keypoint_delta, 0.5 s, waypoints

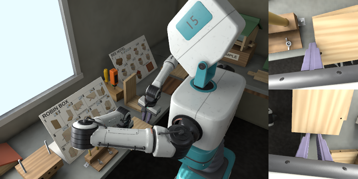R 59 949 928, -12 98 15, -78 -19 60, 20. L -77 949 753, -5 99 13, 62 -7 78, 0. Base. Camera 985, -1 61 79, 100 1 0

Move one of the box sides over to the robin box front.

R509476510492500498499501492 L491476488509498509503500503 B500500500
